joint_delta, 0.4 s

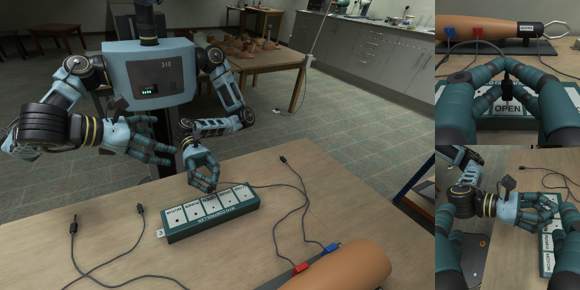R joints 56 40 -34 98 116 -85 47, 460 -73 1030, -15 87 -48, 99 12 -9, 112, tips 19 -66 131, 19 66 131, -19 66 131, -19 -66 131. L joints 35 21 -66 116 -33 -79 160, 546 30 909, 99 0 -17, 0 -100 1, 0, tips 19 1 130, 19 -8 132, -19 -12 130, -19 12 130. Torso joints 597. Base. Camera 893 -117 1345, -71 34 -62, 41 91 3

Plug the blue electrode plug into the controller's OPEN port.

L455473525412358611554501t500468474i500546455m500543463r500457464 B500500500
